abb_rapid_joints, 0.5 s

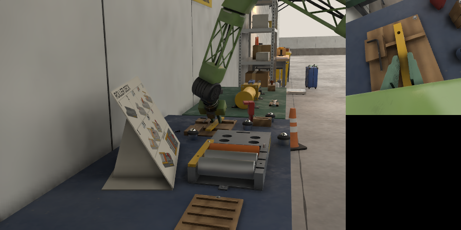R joints 15 52 107 -76 46 -30, 795 -368 25, -9 -70 -71, -99 13 0, 21. Torso joints 694. Base. Camera 626 1167 384, 23 -95 -21, -97 -23 -3
MoveAbsJ [14.7,52.3,106.6,-76.0,46.2,-29.6], vmax, fine, tool0;
g_MoveTo 20.9;
Set_torso [693.8];
Set_base [0.0,0.0,0.0];

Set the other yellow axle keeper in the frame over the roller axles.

MoveAbsJ [11.8,48.2,111.5,-76.9,46.3,-29.2], vmax, fine, tool0;
g_MoveTo 12.4;
Set_base [0.0,-0.2,0.0];
